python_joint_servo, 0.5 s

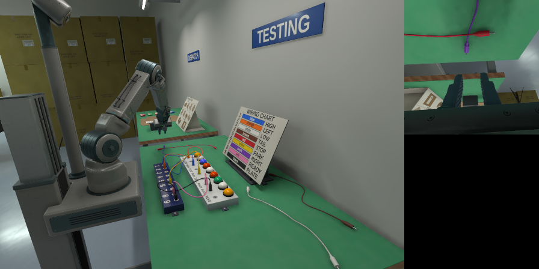R joints -37 43 28 96 19 14 -58, 351 593 132, -2 62 -78, -100 -5 -1, 27. Torso joints 486. Base. Camera 195 -852 514, 28 92 -28, 95 -30 -6
arm.servo_j([-0.647, 0.756, 0.490, 1.680, 0.336, 0.236, -1.007])
arm.gripper.move(0.027)
torso.move(0.486)
base.move(0.000, 0.000, 0.000)

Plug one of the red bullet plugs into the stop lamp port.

arm.servo_j([-0.802, 0.947, 0.390, 1.502, 0.342, 0.133, -0.920])
